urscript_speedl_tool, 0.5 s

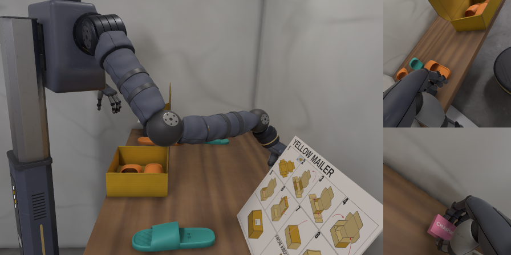R 313 436 964, 0 100 0, 100 0 5, 35, tips 15 21 124, 21 71 126, 4 72 125, -13 71 122, -27 68 109. L -413 377 1583, 0 100 0, -89 0 47, 88, tips 16 5 125, 21 -98 125, 4 -98 125, -12 -98 122, -27 -97 106. Base. Camera 529, 1 28 96, 100 -4 0

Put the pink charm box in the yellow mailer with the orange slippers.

speedl(in_tool([0.023, -0.122, -0.040, 0.00, 0.00, -0.71]), a=5) # right
rq_move(200) # right
set_thumb([0.000, 0.000, 0.000]) # right
set_index([0.000, 0.000, 0.000]) # right
set_middle([0.000, 0.000, 0.000]) # right
set_ring([0.000, 0.000, 0.000]) # right
set_little([0.000, 0.000, 0.000]) # right
speedl(in_tool([0.000, 0.000, 0.000, 0.00, 0.00, 0.00]), a=5) # left
rq_move(21) # left
set_thumb([0.000, 0.000, 0.000]) # left
set_index([0.000, 0.000, 0.000]) # left
set_middle([0.000, 0.000, 0.000]) # left
set_ring([0.000, 0.000, 0.000]) # left
set_little([0.000, 0.000, 0.000]) # left
set_base([0.000, 0.000, 0.000])
